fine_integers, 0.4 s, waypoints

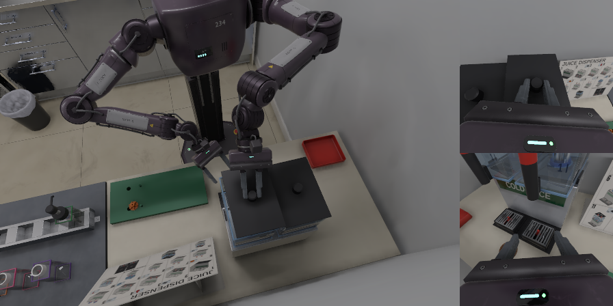R 473 -117 159, 74 31 -60, 38 -92 0, 74. L 662 -91 400, 73 -25 -63, -32 -95 0, 27. Base. Camera 856 -222 1068, -44 16 -88, 39 92 -2
47307,-11698,15881,-26115,-5170,-13011,7396,66186,-9136,40000,26827,-4434,12743,2669,0,0,0

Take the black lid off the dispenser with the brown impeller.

47288,-11618,15894,-26123,-5175,-13015,7396,69818,6095,42961,26837,-4367,12760,1365,-3,0,3
